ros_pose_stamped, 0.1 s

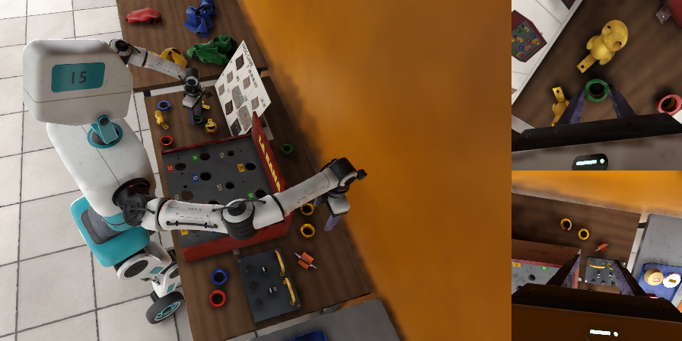R 519 -533 322, 0 0 -100, -35 -94 0, 80. L 532 289 28, 0 0 -100, -87 -50 0, 56. Base. Camera -45 -801 1400, 38 41 -83, 79 -61 6
right_pose: {position: {x: 0.5188, y: -0.5334, z: 0.3219}, orientation: {x: 0.984, y: -0.176, z: 0.002, w: 0.001}}
right_gripper: {position: 0.0799}
left_pose: {position: {x: 0.5317, y: 0.2888, z: 0.0284}, orientation: {x: 0.865, y: -0.502, z: 0.000, w: 0.000}}
left_gripper: {position: 0.0563}
base: {forward: 0.0000, left: 0.0000, turn_left: 0.000}

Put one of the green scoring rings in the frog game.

left_pose: {position: {x: 0.5317, y: 0.2888, z: 0.0404}, orientation: {x: 0.865, y: -0.501, z: 0.001, w: 0.000}}
left_gripper: {position: 0.0463}
base: {forward: -0.0001, left: 0.0000, turn_left: 0.000}
